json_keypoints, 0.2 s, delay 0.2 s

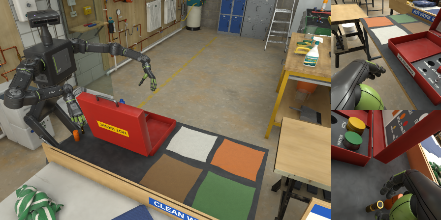R 379 -279 87, 0 1 -100, 81 -59 0, 31, tips 15 24 124, 24 70 126, 6 70 125, -10 40 66, -21 39 60. L 642 188 149, -19 -58 -79, -96 29 2, 96, tips 15 12 123, 21 -106 124, 4 -106 125, -13 -107 122, -28 -104 102. Base. Camera 1242 -1271 996, -24 79 -56, 95 30 1
{"right": {"points": [378.9, -280.1, 207.5, 358.3, -263.9, 87.6, 400.0, -294.1, 87.4], "thumb": [15.1, 23.6, 124.3], "index": [24.0, 70.2, 125.6], "middle": [6.2, 69.9, 125.3], "ring": [-9.8, 40.2, 65.9], "little": [-21.0, 39.0, 59.8]}, "left": {"points": [664.5, 257.7, 243.8, 586.1, 204.8, 149.9, 697.1, 171.1, 147.9], "thumb": [15.0, 12.0, 123.1], "index": [21.1, -105.7, 124.2], "middle": [4.0, -106.2, 125.3], "ring": [-12.5, -106.9, 121.5], "little": [-28.1, -104.4, 102.2]}, "base": [0.0, 0.0, 0.000]}

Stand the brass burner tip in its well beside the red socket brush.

{"right": {"points": [379.6, -280.8, 204.7, 359.0, -264.6, 84.8, 400.7, -294.8, 84.6], "thumb": [15.0, 23.7, 124.3], "index": [24.0, 71.0, 125.6], "middle": [6.2, 70.3, 125.3], "little": [-21.2, 39.0, 59.7]}, "left": {"points": [664.3, 257.8, 243.9, 586.0, 204.9, 150.0, 696.9, 171.2, 148.0]}, "base": [0.1, 0.1, 0.000]}
